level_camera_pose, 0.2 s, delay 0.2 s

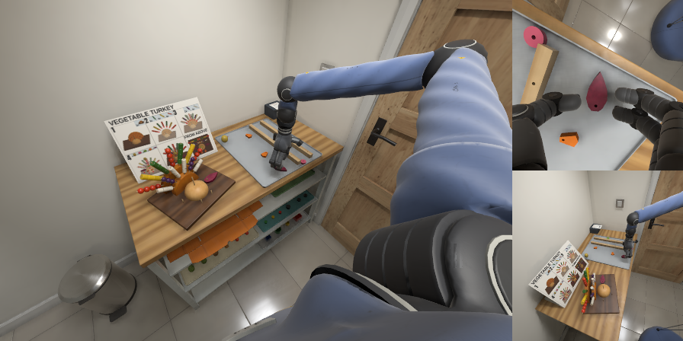R 121 620 698, 0 100 0, -50 0 -87, 45, tips 0 -35 158, 15 33 160, -15 33 160. Base. Camera 666, 0 69 72, 100 0 0
R530655424500600500450500413045t500500500i500500500m500500500 B500500500

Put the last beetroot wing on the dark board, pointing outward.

R531657424500600500450500414045i500499500
